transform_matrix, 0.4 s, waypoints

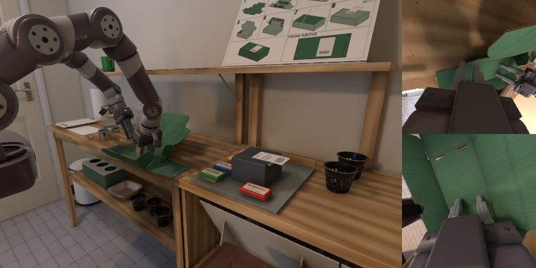R 502 -45 819, 6 42 -91, 99 -14 0, 35. L 567 143 854, 2 -47 -88, -8 -88 47, 20. Base. Camera 10 -759 1134, 73 63 -27, 64 -76 -3
right matrix: 0.129 0.990 0.063 0.502 0.896 -0.143 0.420 -0.045 0.424 0.002 -0.905 0.819; gripper: 0.035
left matrix: 0.997 -0.075 0.015 0.567 -0.059 -0.879 -0.474 0.143 0.049 0.472 -0.880 0.854; gripper: 0.020
base: 0.000 0.000 0.000

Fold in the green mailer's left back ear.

right matrix: 0.138 0.989 0.061 0.502 0.896 -0.150 0.417 -0.045 0.421 -0.003 -0.907 0.808
left matrix: 1.000 0.020 0.021 0.601 0.028 -0.846 -0.532 0.128 0.007 0.533 -0.846 0.828
base: 0.000 0.000 0.001
